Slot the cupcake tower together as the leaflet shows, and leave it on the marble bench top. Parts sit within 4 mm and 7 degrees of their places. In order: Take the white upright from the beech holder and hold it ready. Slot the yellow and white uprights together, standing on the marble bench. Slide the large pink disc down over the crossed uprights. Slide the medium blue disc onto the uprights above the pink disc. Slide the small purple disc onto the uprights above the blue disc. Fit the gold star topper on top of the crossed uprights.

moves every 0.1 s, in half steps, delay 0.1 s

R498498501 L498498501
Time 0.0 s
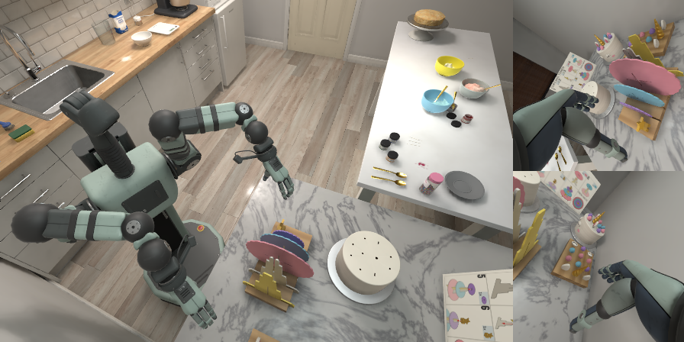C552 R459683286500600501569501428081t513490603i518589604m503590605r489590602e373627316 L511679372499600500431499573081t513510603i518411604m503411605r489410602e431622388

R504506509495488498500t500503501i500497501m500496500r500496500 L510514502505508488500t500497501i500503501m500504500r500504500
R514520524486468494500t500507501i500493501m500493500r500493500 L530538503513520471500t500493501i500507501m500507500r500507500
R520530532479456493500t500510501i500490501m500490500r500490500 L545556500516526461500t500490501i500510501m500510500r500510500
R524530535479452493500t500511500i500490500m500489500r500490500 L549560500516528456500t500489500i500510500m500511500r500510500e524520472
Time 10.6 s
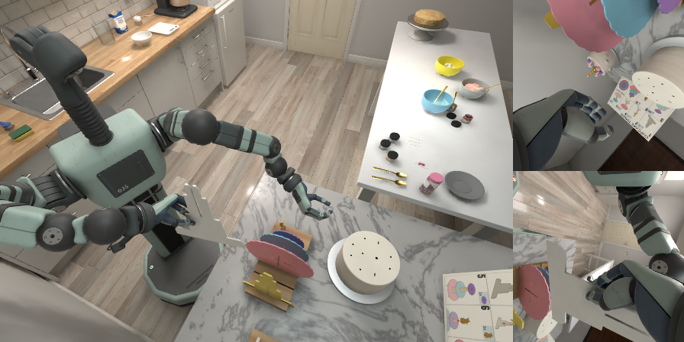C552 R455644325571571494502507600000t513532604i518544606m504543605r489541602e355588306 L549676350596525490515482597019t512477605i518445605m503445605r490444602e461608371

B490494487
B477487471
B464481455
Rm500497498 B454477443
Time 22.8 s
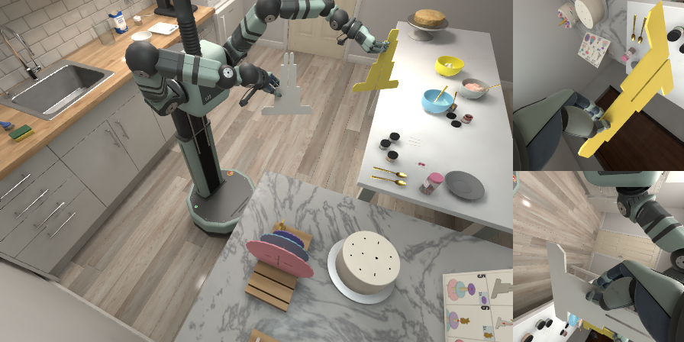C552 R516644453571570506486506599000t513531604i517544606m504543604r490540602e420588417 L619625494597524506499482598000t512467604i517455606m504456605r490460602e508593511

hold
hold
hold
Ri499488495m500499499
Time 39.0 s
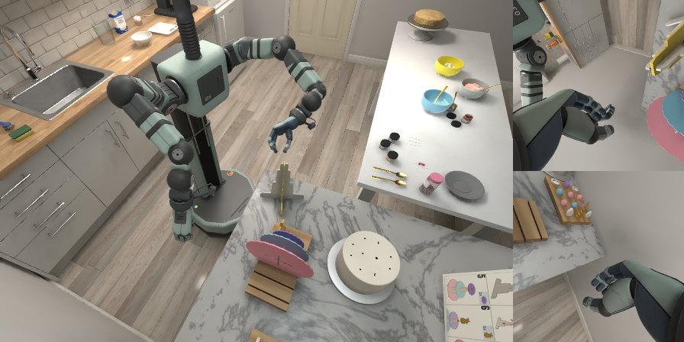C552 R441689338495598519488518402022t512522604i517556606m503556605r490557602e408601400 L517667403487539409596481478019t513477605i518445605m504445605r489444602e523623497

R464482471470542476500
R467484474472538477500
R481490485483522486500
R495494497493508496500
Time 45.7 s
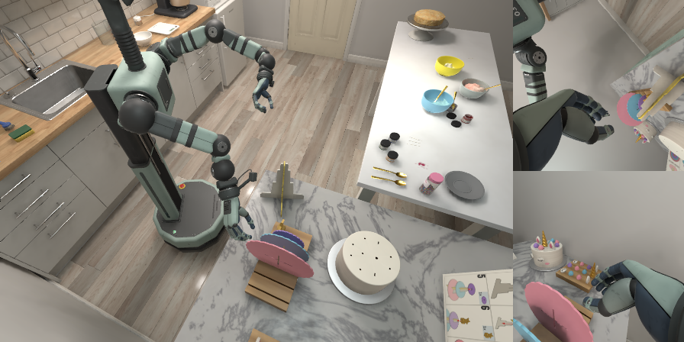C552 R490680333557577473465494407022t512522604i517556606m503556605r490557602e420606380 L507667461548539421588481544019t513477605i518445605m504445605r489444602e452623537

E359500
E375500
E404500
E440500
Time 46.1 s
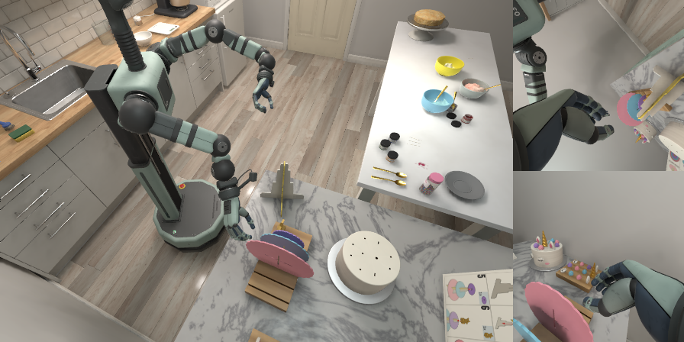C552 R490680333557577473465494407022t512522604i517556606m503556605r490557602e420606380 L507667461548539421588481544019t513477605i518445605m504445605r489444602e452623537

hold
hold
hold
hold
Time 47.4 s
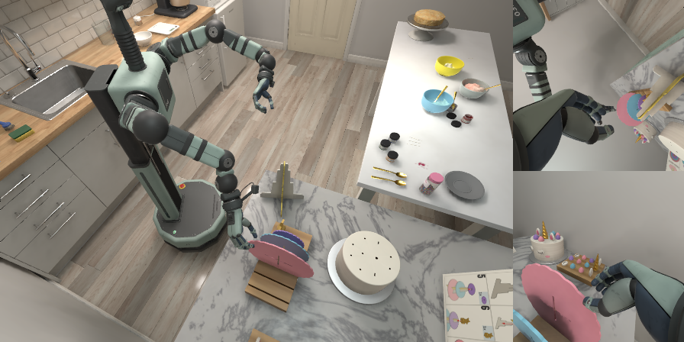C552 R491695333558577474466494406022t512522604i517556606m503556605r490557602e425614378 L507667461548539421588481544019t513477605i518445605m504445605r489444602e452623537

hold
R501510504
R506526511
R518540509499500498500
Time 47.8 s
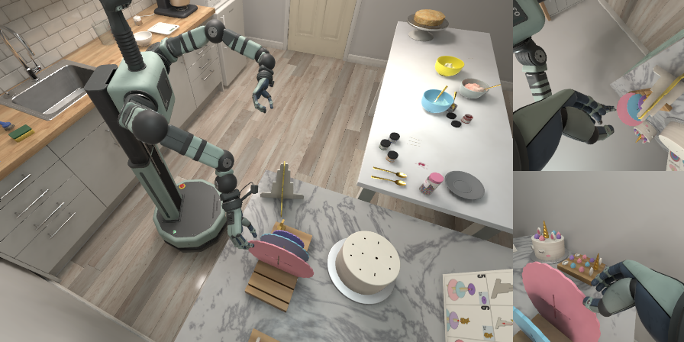C552 R491696333558577475467494406022t512522604i517556606m503556605r490557602e425614378 L507667461548539421588481544019t513477605i518445605m504445605r489444602e452623537

R530548499
R534546490
R531538490
R519526495
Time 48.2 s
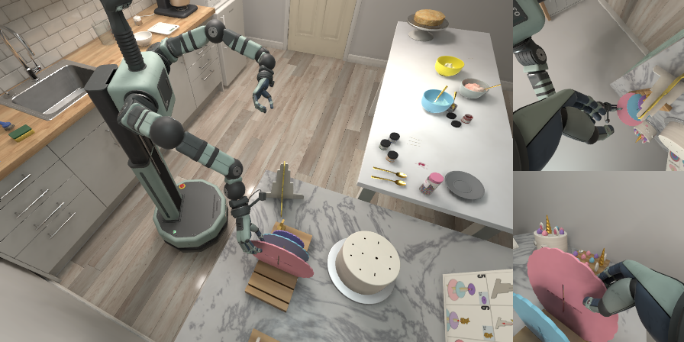C552 R498706332559577474466494406022t512522604i517556606m503556605r490557602e433622381 L507667461548539421588481544019t513477605i518445605m504445605r489444602e452623537

hold
hold
hold
hold
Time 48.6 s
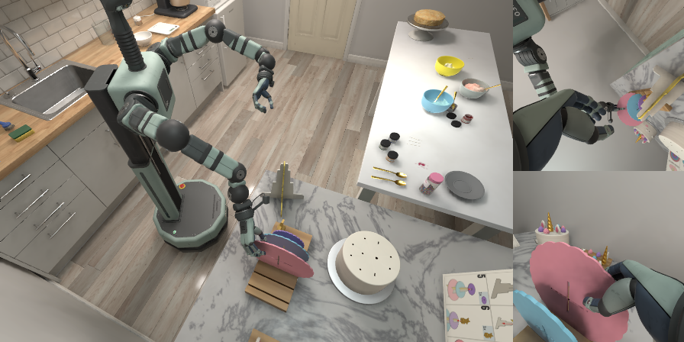C552 R500709332559577474466494406022t512522604i517556606m503556605r490557602e436625382 L507667461548539421588481544019t513477605i518445605m504445605r489444602e452623537

R498498501
Rt500501500i500497500m500498500r500498500
Rt500505500i500494500m500495500r500495500
Ri500494500m500495500r500495500
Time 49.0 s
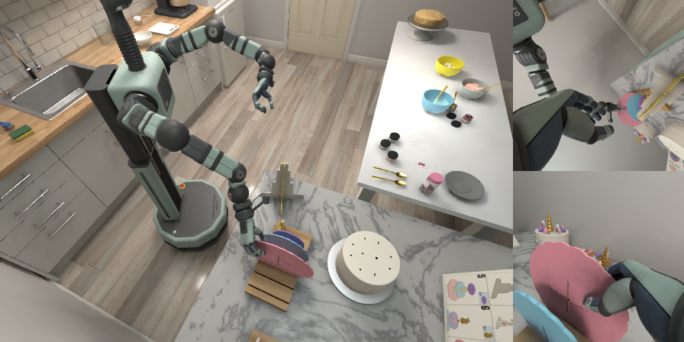C552 R500709332559577474466494406020t513523604i517555606m503555605r490556602e436625382 L507667461548539421588481544019t513477605i518445605m504445605r489444602e452623537

Rt500504500i500494500m500495500r500494500
Rt500504500i500494500m500495500r500494500
Rt500504500i500494500m500495500r500494500
Rt500504500i500493499m500495500r500494500
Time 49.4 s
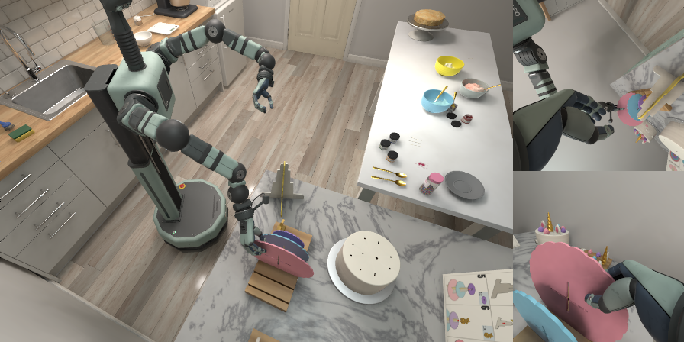C552 R500709332559577474466494406007t513528604i517547606m503549605r490548603e436625382 L507667461548539421588481544019t513477605i518445605m504445605r489444602e452623537

Rt500504500i500495499m500494500r500495500
Rt500505498i500495498m500498499r500495500
Rt502518492i499489495m501496497r500495500
Rt504529485i498482491m501494495
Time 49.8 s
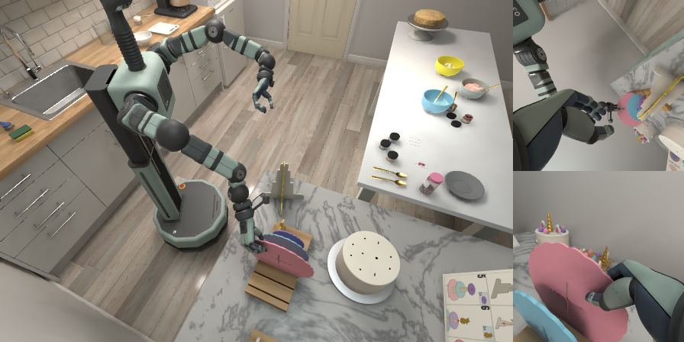C552 R500709332559577474466494406001t513530604i518544606m503544605r489542603e436625382 L507667461548539421588481544019t513477605i518445605m504445605r489444602e452623537

Rt504531483i498480490m501493496r501494497
R497492503i498479489r502493496
R497466503
R497436503
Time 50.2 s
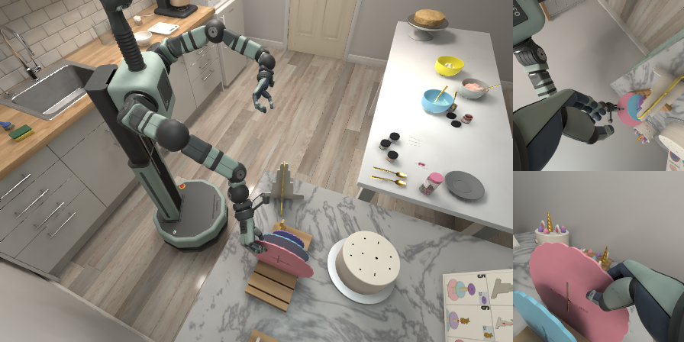C552 R500708332559577474467494406000t513532604i518543605m505543604r490540603e436625382 L507667461548539421588481544019t513477605i518445605m504445605r489444602e452623537

R497416503r501495497
R495406504
R495394504r500497498
R497382503
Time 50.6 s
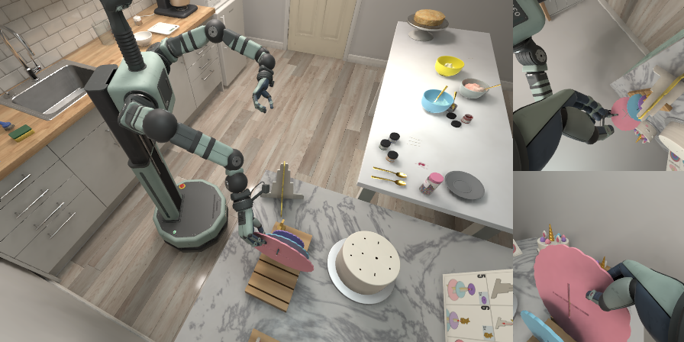C552 R500690332559577474467494406000t514532604i518544606m505542603r490539601e431616381 L507667461548539421588481544019t513477605i518445605m504445605r489444602e452623537

R498374501
R498372504
R498376510504500499500
R498388520509498498500
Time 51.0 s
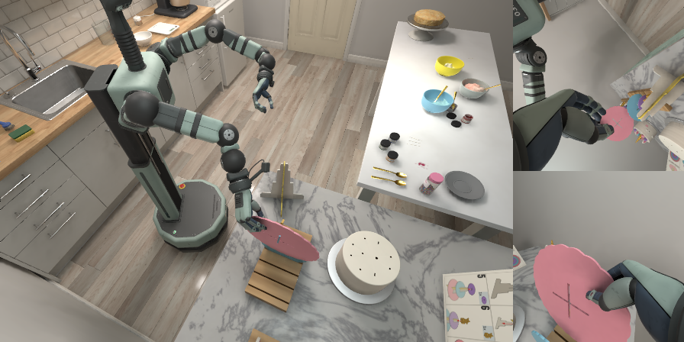C552 R500664332559577475467494406000t514532604i518544606m505542603r490539601e423604385 L507667461548539421588481544019t513477605i518445605m504445605r489444602e452623537

R503418544521496493500
R506450570532494489500
R511476592543492486500
R511494605550490485500
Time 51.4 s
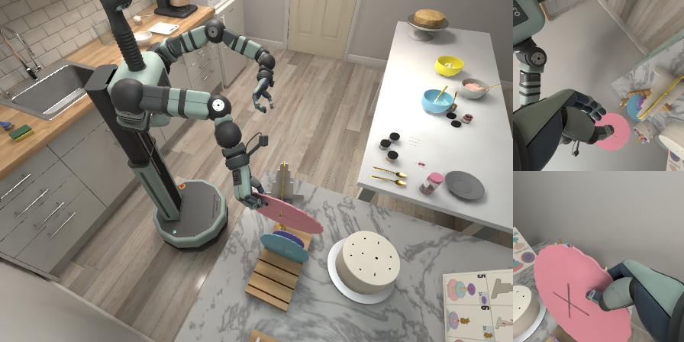C552 R502649343564577491470513405000t514532604i518544606m505542603r490539601e416597388 L507667461548539421588481544019t513477605i518445605m504445605r489444602e452623537

R512500609553488485500
R512500609553488485500
R512502612554490484500
R512504612554490484500
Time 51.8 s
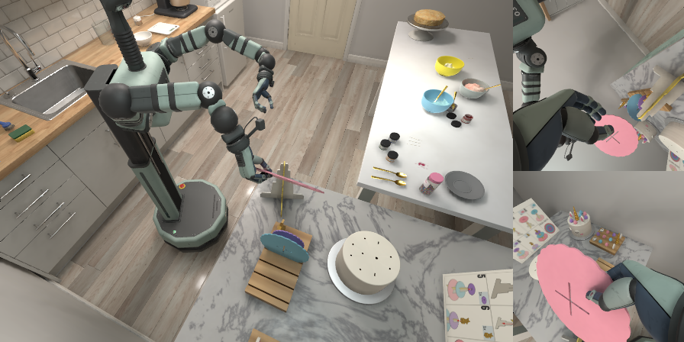C552 R505649367571566524481551416000t514532604i518544606m505542603r490539601e410597384 L507667461548539421588481544019t513477605i518445605m504445605r489444602e452623537

R512506609554488484500
R512512602554488484500i498478489r501498499
R511536582554488484500e498576442
R506564557553488485500e498608432
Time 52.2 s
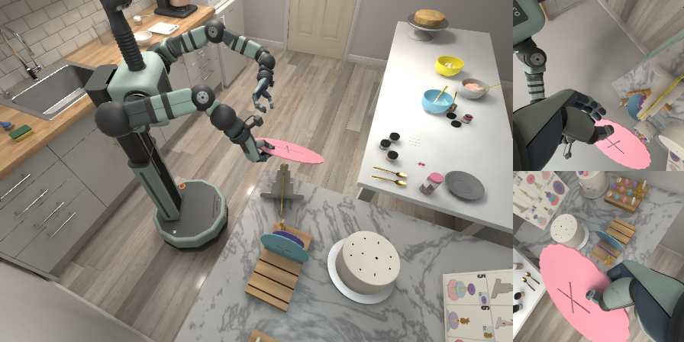C552 R508651390574543552494581441000t514532604i518544606m505542603r490539601e407604375 L507667461548539421588481544019t513477605i518445605m504445605r489444602e452623537

R502592527553488485500e490630431
R499612506554490484500e483632444
R499622498554490484500
R496616501550490485500
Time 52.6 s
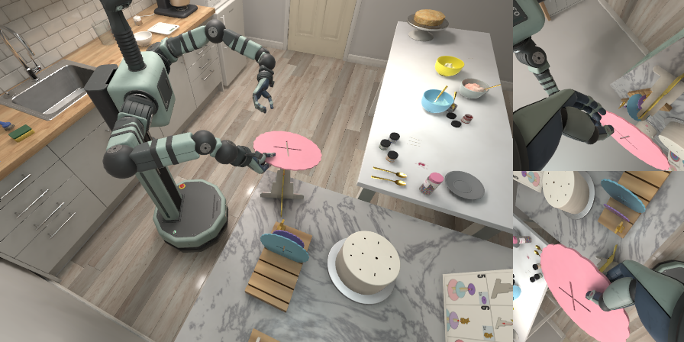C552 R509670396572511568507597477000t514532604i518543606m505542603r490539601e405629362 L507667461548539421588481544019t513477605i518445605m504445605r489444602e452623537

R493572501531494490500
R494526499
Rt502531482i498478488r500499499
hold
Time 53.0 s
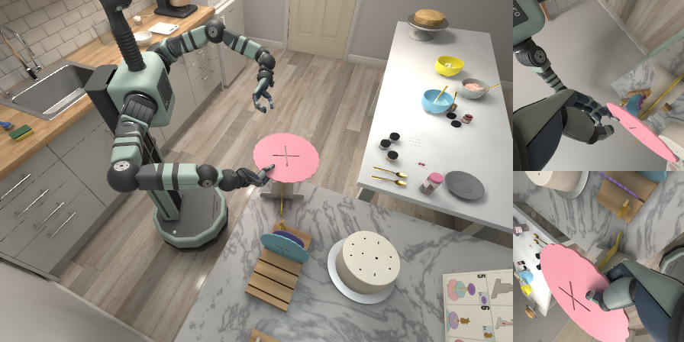C552 R509682395570494571513599496000t514532604i518543606m505542604r490539601e402642359 L507667461548539421588481544019t513477605i518445605m504445605r489444602e452623538

R496500501502500499500
R496500501
R494508502502502496500
R491522505505504491500i498479489m499495498
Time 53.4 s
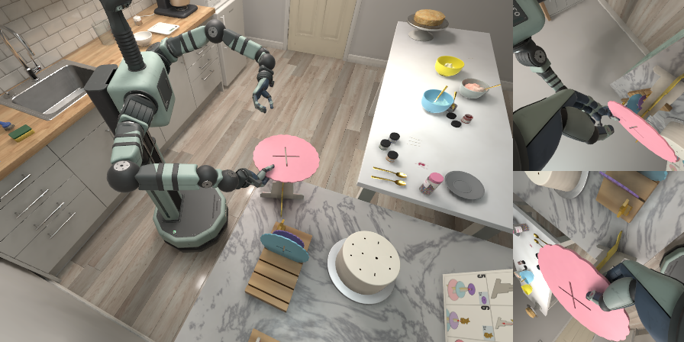C552 R509682395570493571514599497000t513532604i518543606m505542604r490541601e402642359 L507667461548539421588481544019t513477605i518445605m504445605r489444602e452623537

R489536506510506487500
R488540505513508484500
R488540505513508484500
R488538505510508484500
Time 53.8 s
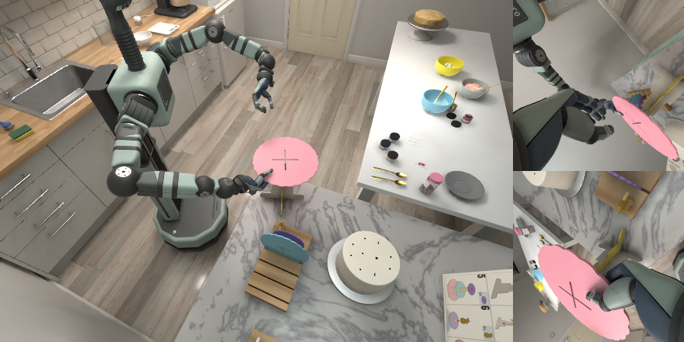C552 R508690396572481567523597503000t513532604i518543606m503542604r490541602e400647358 L507667461548539421588481544019t513477605i518445605m504445605r489444602e452623537

R491528505508506488500
R494512502
hold
hold
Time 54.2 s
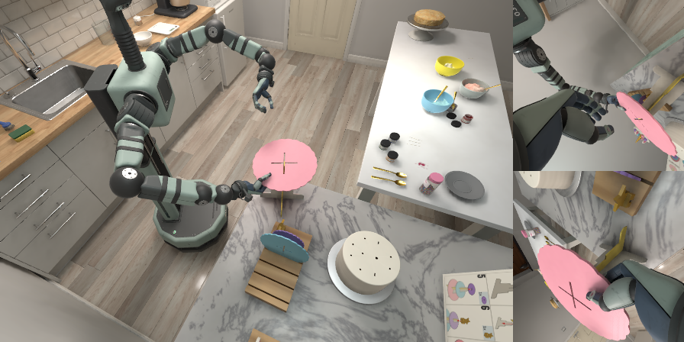C552 R507695396573473563529595507000t513532604i518543606m503542604r490541602e401648358 L507667461548539421588481544019t513477605i518445605m504445605r489444602e452623537

hold
hold
hold
R495494504
hold
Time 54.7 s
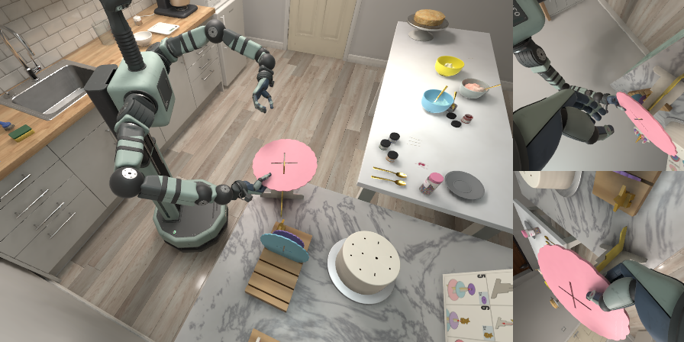C552 R507695396573473563529595507000t513532604i518543606m503542604r490541602e401648358 L507667461548539421588481544019t513477605i518445605m504445605r489444602e452623537

R496494501
hold
hold
R498504501504500499500
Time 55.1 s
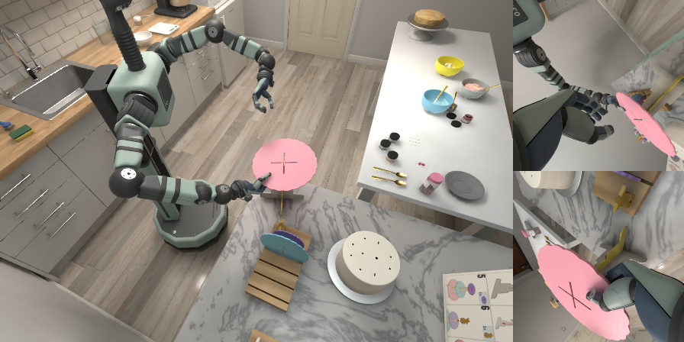C552 R507695396573473563529595507000t513532604i518543606m503542604r490541602e401648358 L507667461548539421588481544019t513477605i518445605m504445605r489444602e452623537

R500508503509500498500
R499508506
R501502507
R502498506
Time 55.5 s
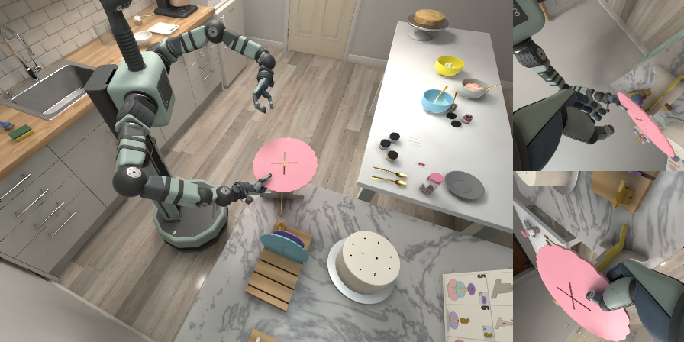C552 R507697396573471562529595511000t513532604i518543606m503542604r490541602e403648359 L507667461548539421588481544019t513477605i518445605m504445605r489444602e452623537

R501498504
R500492503494500505500
R497488503490500510500
R494486499489500515500t503531483i498478488m501496498r500498500
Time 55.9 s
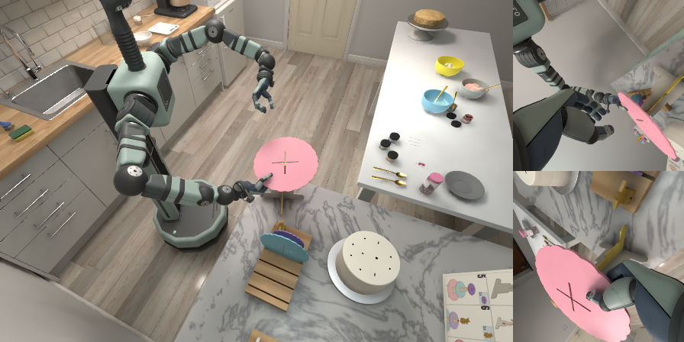C552 R508696397573474563527596508000t513532604i518543606m503542604r490541602e404647359 L507667461548539421588481544019t513477605i518445605m504445605r489444602e452623537

R489488499489500515500
R490490500
R493496501497500503500m500495497r501496498
hold
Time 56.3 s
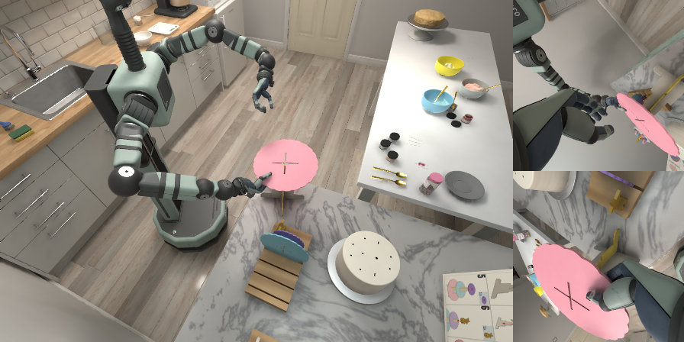C552 R507695396575484564520598502000t513532604i518543606m504543604r489541603e401647358 L507667461548539421588481544019t513477605i518445605m504445605r489444602e452623537

hold
hold
hold
hold
hold
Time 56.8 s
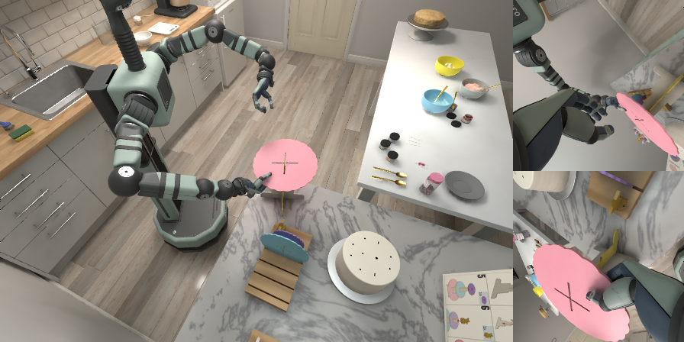C552 R507695396575484564519598502000t513532604i517543606m504543604r490541602e401647358 L507667461548539421588481544019t513477605i518445605m504445605r489444602e452623537

hold
R497486503
R497478503502498499500
R498484501511498488500
R500496500517496480500
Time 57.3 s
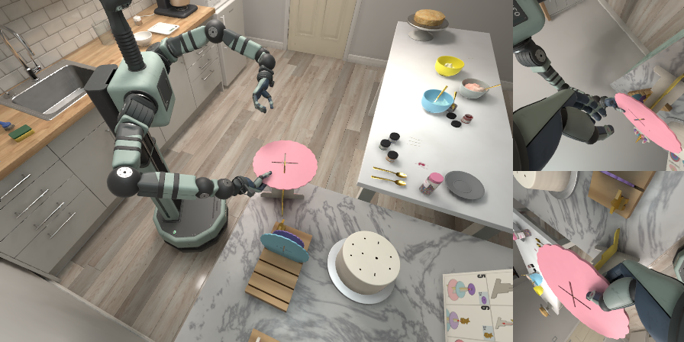C552 R507692396574482565520598503000t513532604i517543606m504542604r490541602e400647358 L507667461548539421588481544019t513477605i518445605m504445605r489444602e452623537

R498502501513498484500
R498498501
Rm500496498
hold
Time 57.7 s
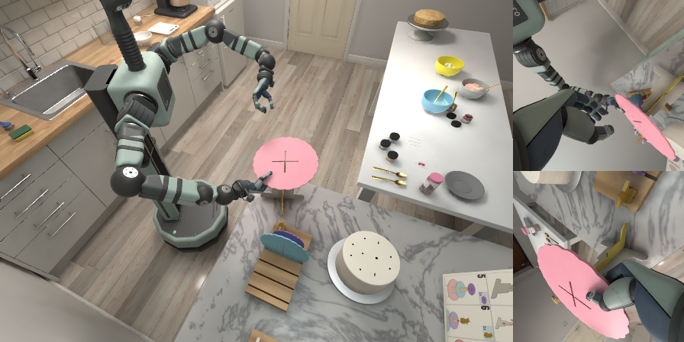C552 R508693396572471564528595511000t513532604i517543606m504542604r490541602e402647358 L507667461548539421588481544019t513477605i518445605m504445605r489444602e452623537

hold
hold
R496504501503498497500
R497510503504496499500
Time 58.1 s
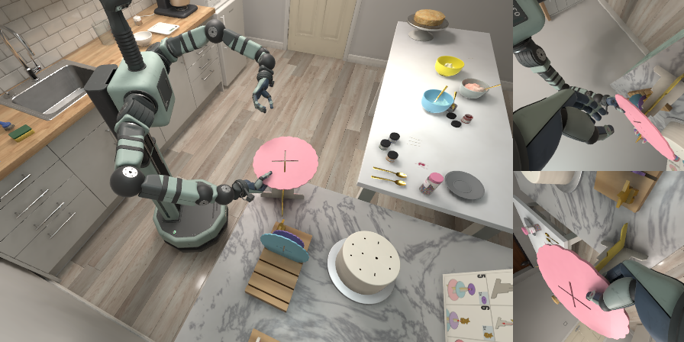C552 R507693396571471564529595511000t513532604i517543606m504542604r490541602e402647358 L507667461548539421588481544019t513477605i518445605m504445605r489444602e452623537

R497508503
hold
hold
hold
